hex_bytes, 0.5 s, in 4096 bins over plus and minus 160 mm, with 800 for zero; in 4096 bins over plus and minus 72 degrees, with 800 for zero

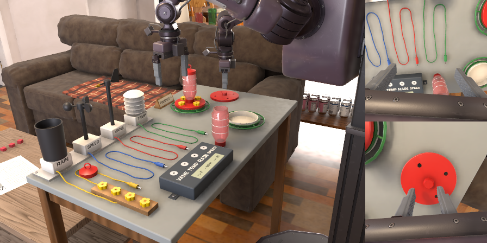R 173 513 1523, 0 100 0, 17 0 98, 40. L -48 345 1120, 0 100 0, 68 0 73, 110. Base. Camera 577, -2 41 91, 100 4 0

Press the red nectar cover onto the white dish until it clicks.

81C83F887800800800A277FF8037FF800800800000800800800
